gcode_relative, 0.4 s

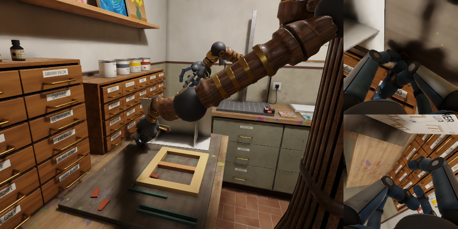R 586 -392 1207, 59 -17 -79, 76 -22 61, 6, tips 0 34 122, 35 0 179, 0 60 179, -35 0 179. L 793 -146 911, 42 -22 -88, -79 41 -47, 0, tips 0 -33 117, 13 0 176, 0 4 157, -13 0 177. Base. Camera 331 886 1423, 26 -92 -29, -96 -28 2

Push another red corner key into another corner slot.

T1 G91 G1 X0.0 Y0.0 Z0.0 A0.0 B0.0 C0.0 S6.3
T2 G91 G1 X-4.1 Y1.5 Z24.1 A0.0 B0.0 C0.5 S0.0
